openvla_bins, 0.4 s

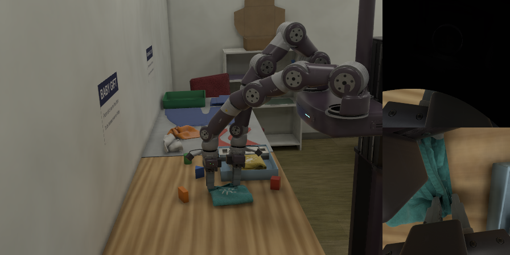R 188 228 1629, -4 99 15, -7 -15 99, 20. L 78 237 1615, 2 97 25, 11 24 -96, 20. Base. Camera 734, -5 -96 -29

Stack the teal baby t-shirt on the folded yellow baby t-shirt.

128 124 138 127 128 128 83 129 124 138 127 128 129 82 128 128 128
